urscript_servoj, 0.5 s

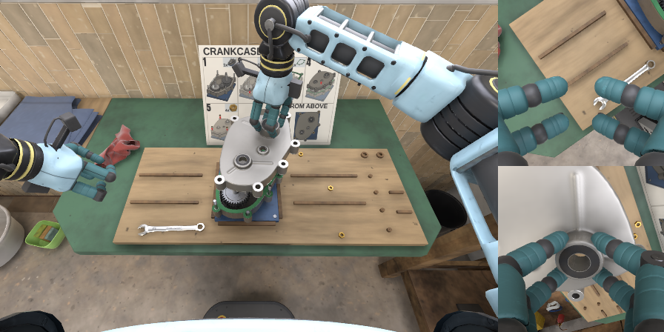R joints 87 18 -77 80 -92 102 -90, 502 -46 228, -6 1 -100, 87 -48 -5, 18, tips 20 -18 130, 19 16 130, -19 17 130, -19 -20 130. L joints 71 106 -74 141 -88 55 -90, 382 293 208, 41 -29 -87, -58 -81 0, 19, tips 19 18 109, 19 -18 109, -19 -18 109, -19 18 109. Torso joints 785. Base. Head 0 55. Camera 126 2 604, 57 0 -82, 0 -100 0
servoj([1.5150, 0.3196, -1.3494, 1.3877, -1.6083, 1.7778, -1.5752]) # right
rq_move(213) # right
set_thumb([0.020, -0.018, 0.130]) # right
set_index([0.019, 0.016, 0.130]) # right
set_middle([-0.019, 0.017, 0.130]) # right
set_ring([-0.019, -0.020, 0.130]) # right
servoj([1.2447, 1.8533, -1.2911, 2.4585, -1.5426, 0.9548, -1.5774]) # left
rq_move(211) # left
set_thumb([0.019, 0.018, 0.109]) # left
set_index([0.019, -0.018, 0.109]) # left
set_middle([-0.019, -0.018, 0.109]) # left
set_ring([-0.019, 0.018, 0.109]) # left
set_torso([0.785])
set_base([0.000, 0.000, 0.0000])
set_head([0.0003, 0.9613])

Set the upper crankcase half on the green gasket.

servoj([1.4655, 0.2627, -1.3844, 1.3463, -1.6453, 1.7097, -1.5666]) # right
rq_move(247) # right
set_thumb([0.018, 0.006, 0.118]) # right
set_index([0.021, -0.018, 0.110]) # right
set_middle([-0.017, -0.019, 0.108]) # right
set_ring([-0.017, 0.018, 0.107]) # right
servoj([1.2447, 1.8553, -1.2922, 2.4601, -1.5418, 0.9523, -1.5786]) # left
set_head([0.0018, 0.9609])
